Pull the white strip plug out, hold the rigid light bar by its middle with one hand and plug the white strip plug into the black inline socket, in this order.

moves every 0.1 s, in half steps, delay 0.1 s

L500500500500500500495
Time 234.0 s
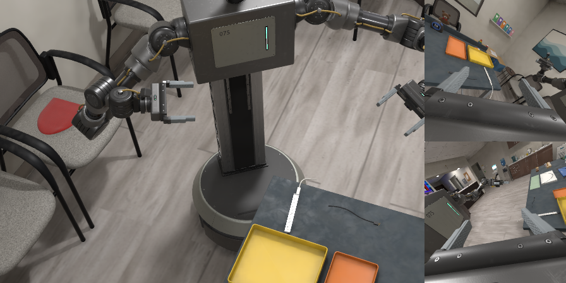C549 R459792543599514508504523403110e364832568 L606811529421515441441459570110e649815633

R504502499 L490502495501500497500
R511502496 L474504490504498494492
R523506493501502502500 L451506480507496489500
R530508490501504502500 L436508470510494486495
R538510488501506504500 L421510463513494481500
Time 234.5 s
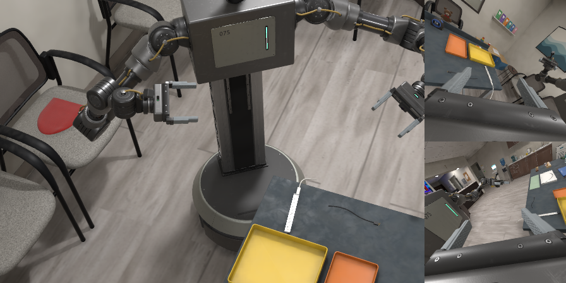C549 R462792542599515507503523403110e365832566 L600812527422521440438460567096e648816631

R544510486501506504500 L409512458514492479496
R547512483499508504500 L399514455515490476500
R549512482499508504500 L397518454515490476495
R549514482500508506500 L399520453517490475500
R547514483502510506500 L401522454517492475496
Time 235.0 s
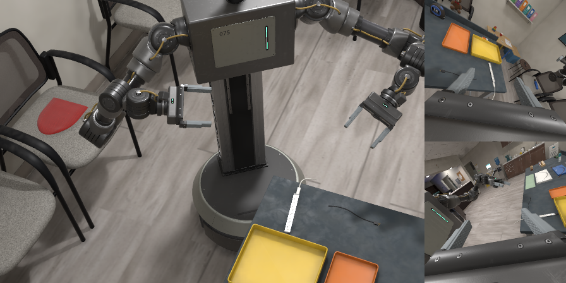C549 R473795538598518502497524403110e371832558 L578816516432541439427465558087e644817612

R547514483502510506500 L402524452519490475500e449472374
R547514483502510506500 L403530454519490473495e447446376
R547514483500510506500e534488462 L405536453519490473500e448424384
R547516483501512508500e526482464 L409542454520490470496e441412389
R547516483501514508500e521474466 L414550454520488470500e427410391
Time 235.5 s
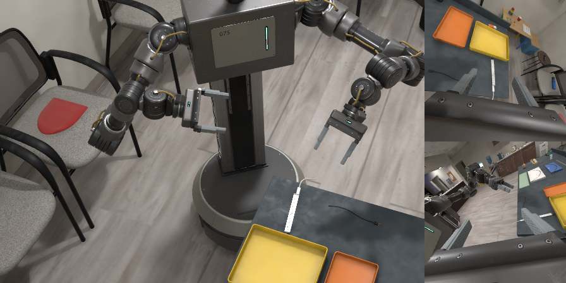C549 R486799534597524493487524404110e382830546 L552824503450565443415475546074e630804577

R544518481501514508500e521470466 L420560454522488470495e414410396
R544518481501514508500e528474464 L427572456523488467500e402414404
R544518480501514510500e533474460 L440582456523488467496e390430414
R542518480501514510500e532470462 L454586462522488470500e391456428
R538518481501514510500e523466467 L469588468519490473495e399472442
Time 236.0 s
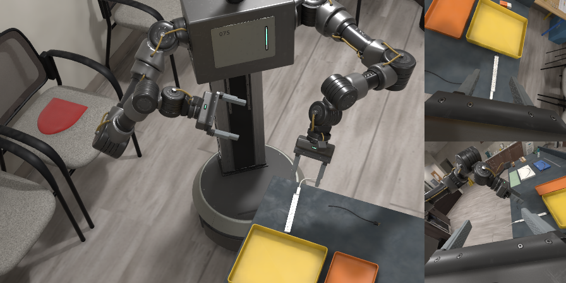C549 R496803529593531483474524406110e389823537 L536842493475585453406491534065e606786555

R529516486502512506500e516472478 L482574476514492479500e420484461
R522512491502510506500e517482480 L491562484512494484500
R513508494 L495542491507494489500
R508502498
hold
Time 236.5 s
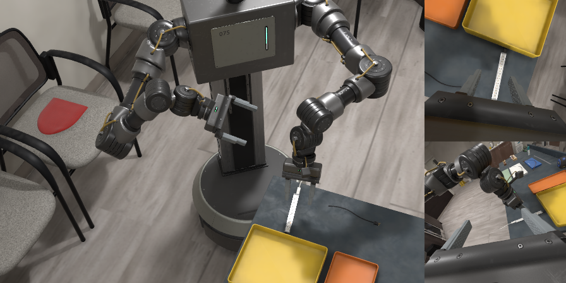C549 R501806526591535477467524409110e392820534 L533854489488591459404500529060e593785549

hold
L501500502
L500502500500500500486
L496512499
L489524499501500502474
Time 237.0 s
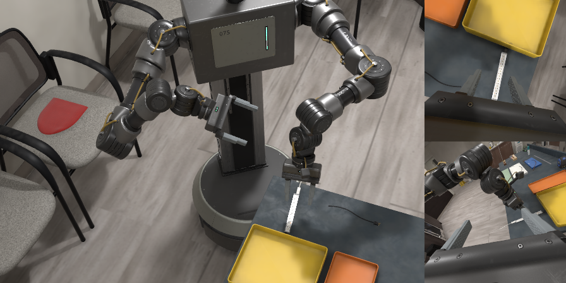C549 R501806527591535477467524408110e393820533 L533855489488591459404500529060e593785549

L483538499
L481548500500502500490
L481556500
L485556501
L490546501501500502500
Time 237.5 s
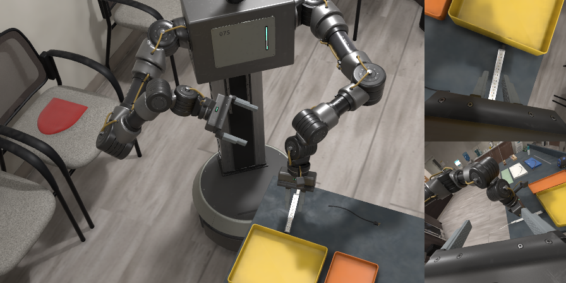C549 R501806527591535477467524408110e393820533 L530865489488591460404500529030e589791548

L496534501
L498520501
L500510500
hold
hold
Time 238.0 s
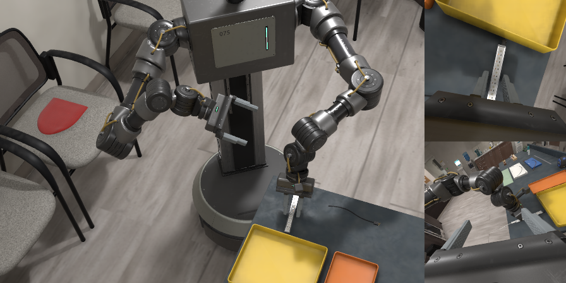C549 R501806527591535477467524408110e393820533 L529872489487591460404499529030e588797548

L500500500500500500470
hold
hold
hold
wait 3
R518512490499506504500e515492487 L502476499499498498500
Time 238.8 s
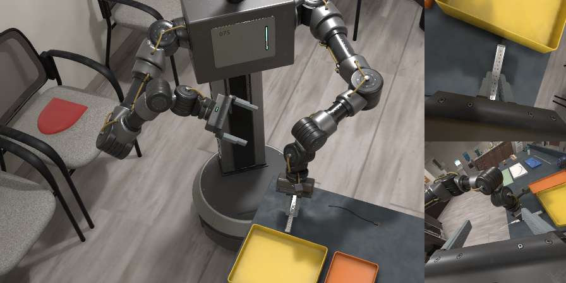C549 R501806527591535477467524408110e393820533 L528872489487591460404499529016e588797548

R537524479500512506483e532480477 L501450497499496498500
R558542466502522514500e555460457 L503416495502486499500
R566552458504530518466e578442449 L506404492506474500500e475422487
R562556457503534522500e589420444 L509408489508464499500e464406486
R550556461504536524474e596404446 L510428484508458499500e455406489
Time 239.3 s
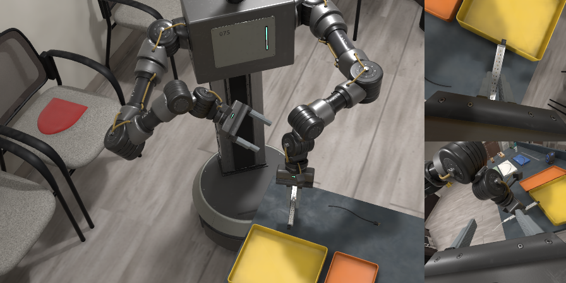C549 R514816519581545462449521416076e406810524 L530854487493592461401499515016e585783546

R536552463504536524500e598386453 L512450484508456499500e451422491
R530550463504538524481e608378463 L511464482508458499500e444436495
R524550465504538524500e614376476 L514478479509458501500e444450497
R519550467504538524480e623380490 L513486477507458502500e442462496
R513550468504536524500e623390502 L515492476506458500500e441472498
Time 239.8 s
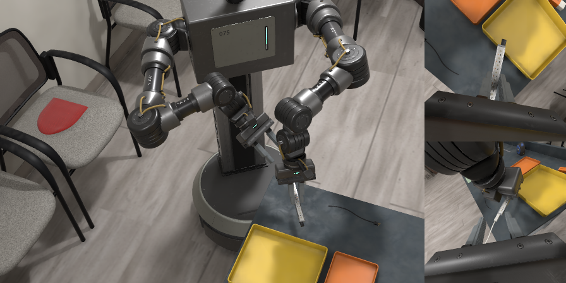C549 R521827511559559445426513434036e426789517 L532847483504594467402499483016e575770545

R509548470504536524500e620404514 L514494479506460500500e436478498
R505540475502530520500e603424519 L513496481506466500500e442488498
R502528480501524516500e578446521 L510498484504474501500e457498497
R499516490e547470514 L506498492502486499500
hold
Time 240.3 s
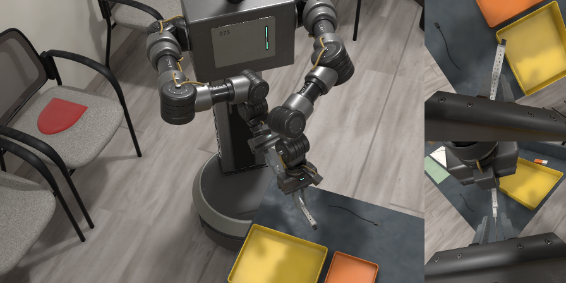C549 R523837505534568435411500454026e453767520 L535846478513596474411500455016e560766545

L500500500
hold
hold
hold
hold
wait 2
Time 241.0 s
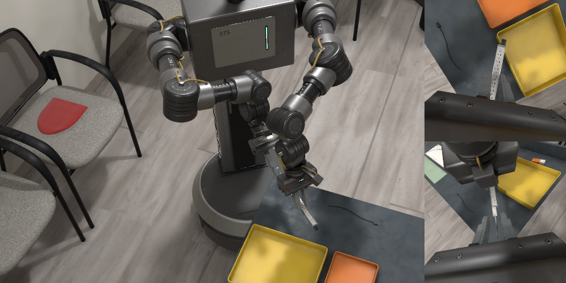C549 R522837505533568435411500454026e453767520 L535846478513596474411500455016e560766545

R502502499500502500496
R506510492e507498502
R512518484e505492503
R513522477e506484504
R512522477e506484504
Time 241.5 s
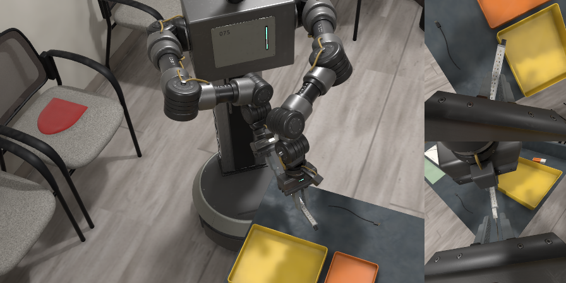C549 R524840502533568435411500455022e454766521 L535846478513596474411500455016e560766545

R506514486
R503506495
hold
hold
R500498500500500500478
hold
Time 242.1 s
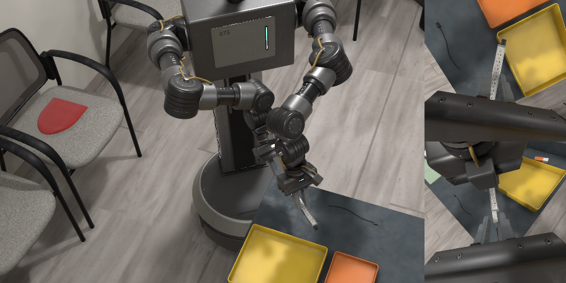C549 R525842500533568434411500455022e455765521 L535846478513596474411500455016e560766545

hold
hold
hold
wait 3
R499500503e505494503
R498500507e508484506
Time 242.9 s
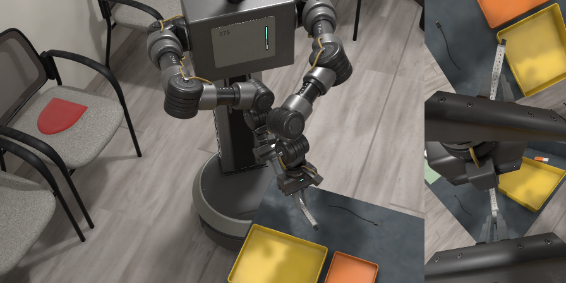C549 R525842500533568435411500455009e455765521 L535846478513596474411500455016e560766545

R497498509e509476508
R495498512e509476508
R494498514e508484506
R492498515e506490504
R492498515e506490504
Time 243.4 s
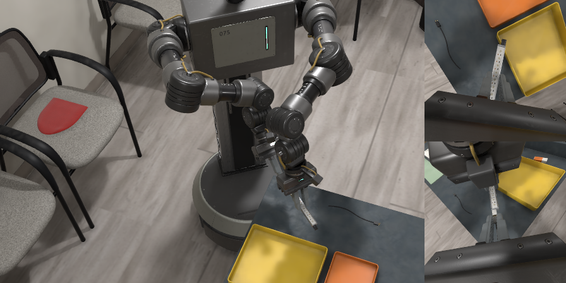C549 R524842502533568434411500455009e457761522 L535846478513596474411500455016e560766545

R493498511e501494502
R489500510499494498500 L500498500498506501500
R483504506499486496500 L498500501496512499500
R475506495498476494500e400538471 L498498501493522498500
R469508489496468493500e359562468 L497500499493528498500
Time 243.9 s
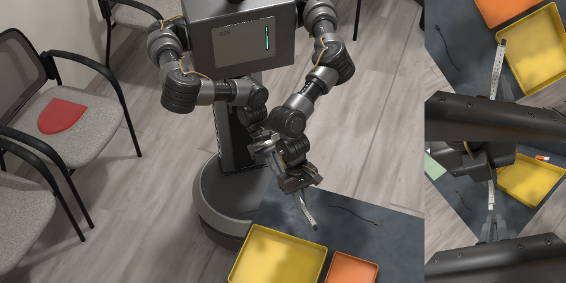C549 R521842504537567436413501450009e453760522 L535846478512595471408499460016e562765545

R463510484495462491500e326576476 L497500499491534499500
R462512481493458490500e315584493 L497500499491536499500
R463510476491456490500 L498498501489540499500
R464508474489456493500 L498498501489540499500
R469506468489456493500 L499498503489538499500
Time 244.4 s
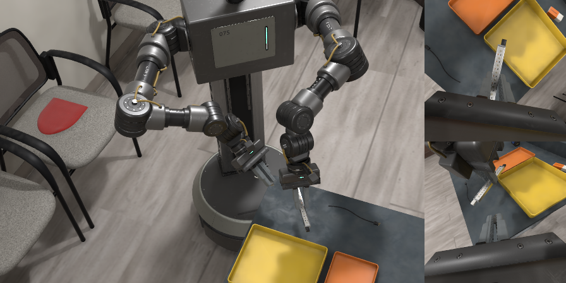C549 R513844500559562448433502426009e417777518 L535845478504592462401499488016e572763546

R472504465490454495500 L501498502489538497500
R475502462489454497500 L500498500489538497500
R477502461489454497500 L498500501489538499500
R480502458489456499500 L498500501489538499500
R484502457490456501500 L499500503489540499500
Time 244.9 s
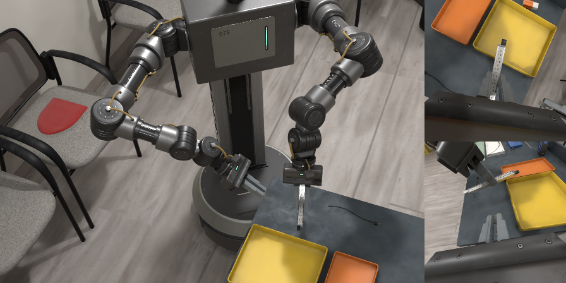C549 R507846491576556468464495407009e396785524 L534845478492589454402501520016e582762548

R490496457489458506500 L498500501489540497500
R494496456490458507500 L500500500489540499500e533498510
R498492456490458507500 L498500501489538499500
R500492456490458509500 L501498502489538499500
R505490458491458511500 L499500503489538497500
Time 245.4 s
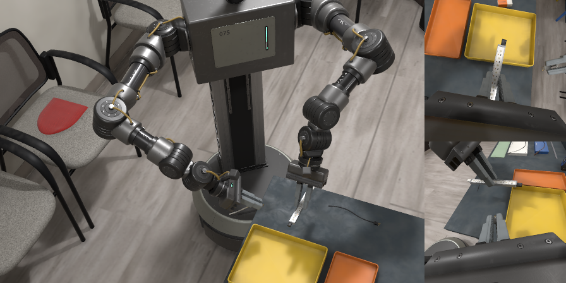C549 R505845481581558491499486401009e398783523 L534845478478584451414506550016e590762551

R510486459492458513500 L499500503489540497500
R515484462492458513500 L499500503491540499500
R519484462492460513500 L501500502491538499500
R521486466494462514500 L501500502491536499500
R520486470494466514500 L501500502489532499500
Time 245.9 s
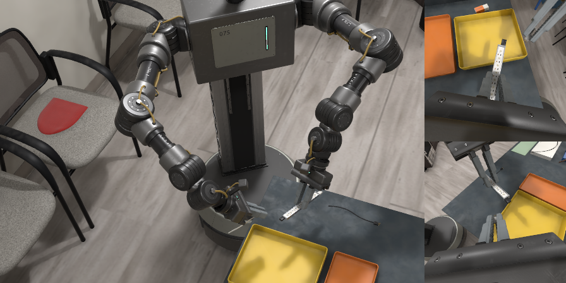C549 R507842471574566514534481408009e418776518 L533845479464581454434513574016e597763553

R516488478496472514500 L499498503491528499500
R515490487497480509500 L499498503494520500500
R513494496 L498498501497512499500
R511500503499496503500
hold
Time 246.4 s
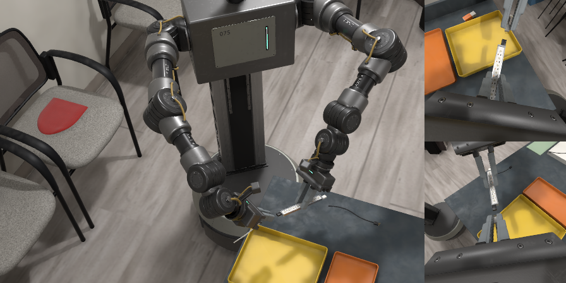C549 R512840467565572525552482416009e441775517 L533845479456579457449517584016e600765554

hold
hold
R504502501502500499500
R507504502
R507504502502502499500
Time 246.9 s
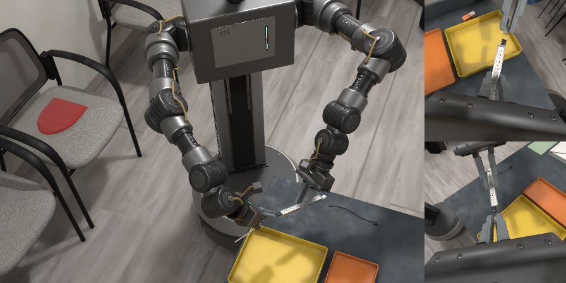C549 R512840468564572525552483416009e441775517 L533845479457579457448517584016e600765554

R505502503
R503500503
R503500503
hold
R503500503
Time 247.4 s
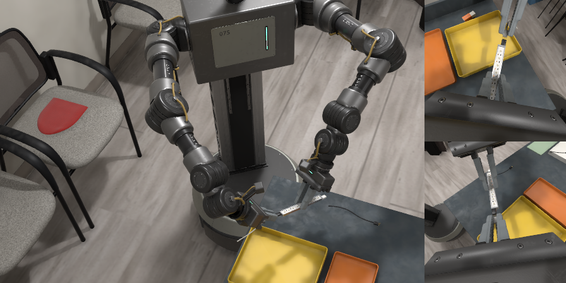C549 R513840468565572525551483416009e442775517 L533845479457579457448517584016e600765554

R505502503501498497500
R506502504
R508502506
R511500507501500497500
hold
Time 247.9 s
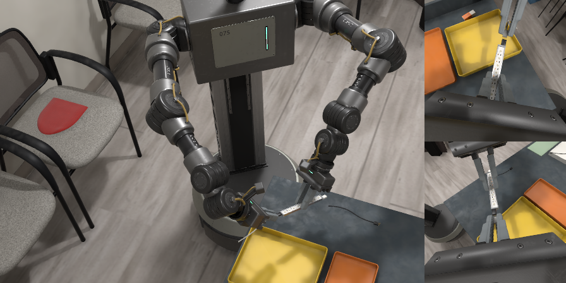C549 R514841468565571526551483416009e442776517 L534846479457580457448517584016e600765554

R508500506
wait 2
R509502508
R513502508501498497500
R516502512
R518502511
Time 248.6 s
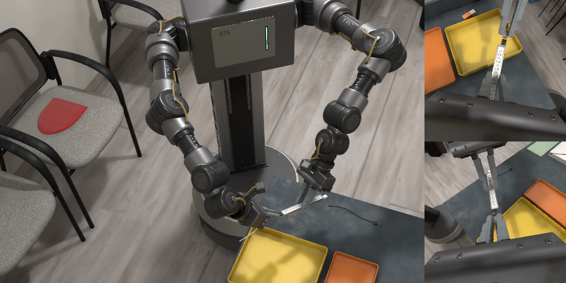C549 R515841469566571525551483416009e442776517 L534846479457580457448517584016e600764554

R519502515503498497500
R519502515
R519502515503498495500
R514502510
R506500504499498498500
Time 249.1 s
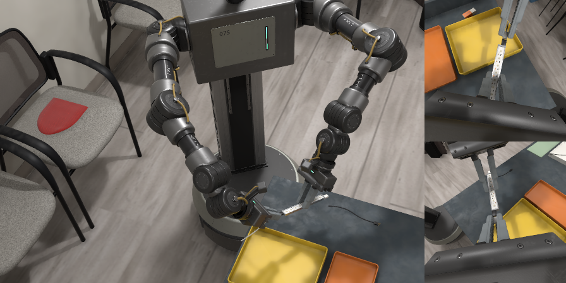C549 R516841469566570526551483416009e442776517 L535846479458580458448517584016e600764554

R496498499499498503500
R491496497
R491496497499500504500
R492498496
hold
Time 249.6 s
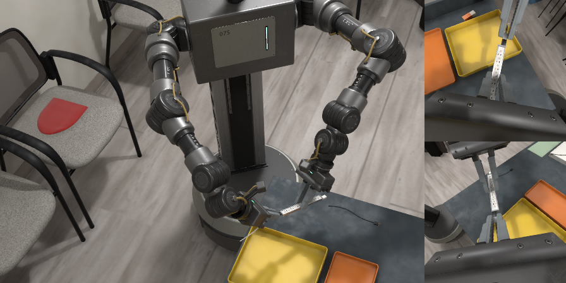C549 R515841469565571526552483416009e442776517 L533845479457579457448517584016e599765554

hold
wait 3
R497500499498500501519
hold
hold
hold
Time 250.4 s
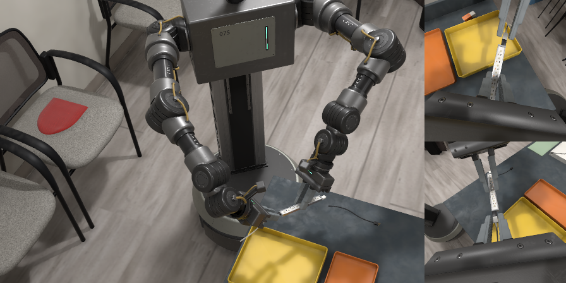C549 R514841469565572525552483416022e442775517 L533845479457579457448517584016e599765554

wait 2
R495494497
R486484494
R472470490
R456458487
R444448482500500500522 L499498503500496500500
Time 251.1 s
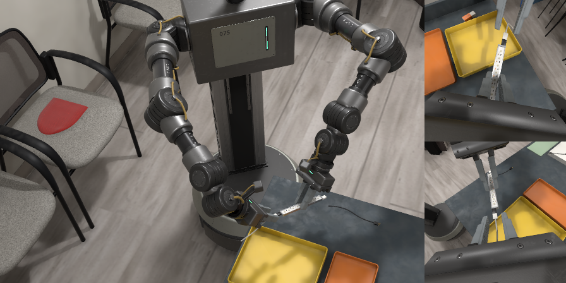C549 R512838468565572525552483416028e441774517 L533845479457579457448517584016e600765554

R437448480 L497500505503490501500
R435448481 L496500508506484500500
R436454483 L495504510508478499500
R443458485 L494506513511472501500
R453470490 L492512520515464499500
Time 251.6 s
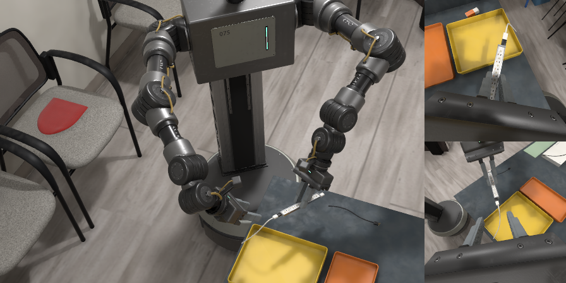C549 R497826463565572525552483416050e433766518 L533846480460580456441515579016e599764553

R468480493 L492518526516462499500
L493524530516460499500
L496530533515460499500e474500490
L497536535515460499500
L500544538515460499500
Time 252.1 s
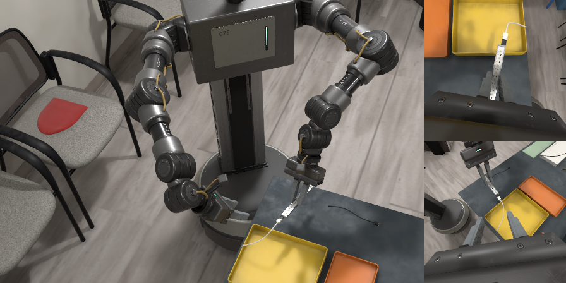C549 R491822462565572525552483416050e430764518 L531850486474586456419506558016e593764551

R500498500 L499556542515460501500
L500562540515466499500
L502568537511474501500
L503562528506484500500
L503554522
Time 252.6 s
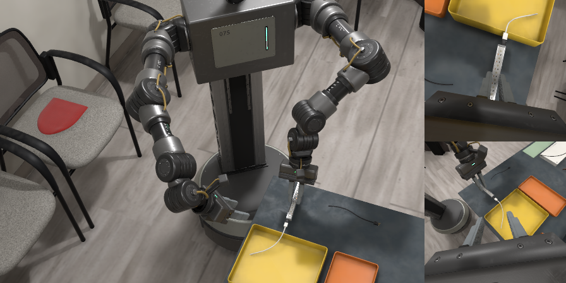C549 R491822462565572525552483416050e430764518 L531863495487591460406501533016e588770548

R501500502 L502536514502498499500
L500520506
L500506500
L500502500
hold
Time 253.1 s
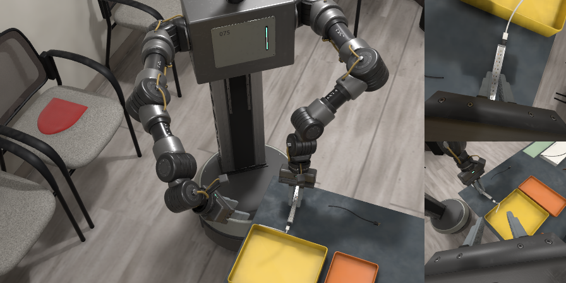C549 R491822462565572525552483416050e430764518 L531871498488591461404500529016e588776548

hold
hold
L500500500500500500518
hold
hold
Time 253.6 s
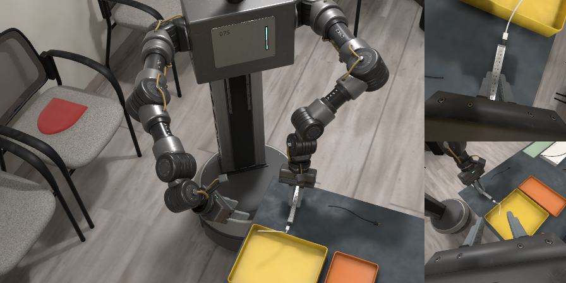C549 R491822462565572525552483416050e430764518 L531872498488591461404500530028e588776548

hold
L501496502
L501480502
L501460502e501464504
L502434506
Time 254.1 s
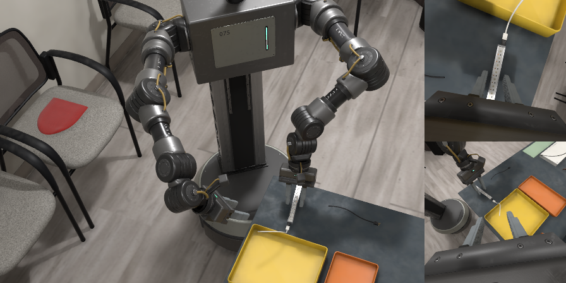C549 R491822462565572525552483416050e430764518 L532870498488591461404500530034e588775548

L502418512498500501516
L504410520
L505414523
L507426523
L506444519
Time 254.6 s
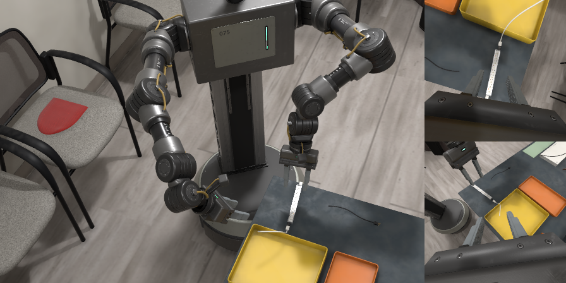C549 R491822462565572525552483416050e430764518 L533849502488591459404500529050e592759552

L504468511
hold
hold
L500500500
hold
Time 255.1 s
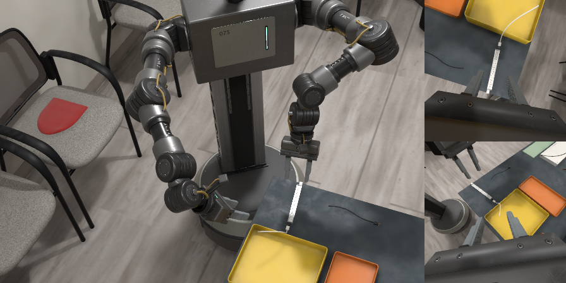C549 R491822462565572525552483416050e430764518 L533845503488591460404500530050e593756553

hold
hold
hold
hold
hold
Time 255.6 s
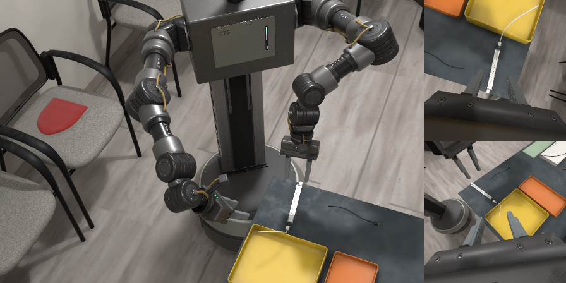C549 R491822462565572525552483416050e430764518 L533845503488591460404500530050e593756553

done
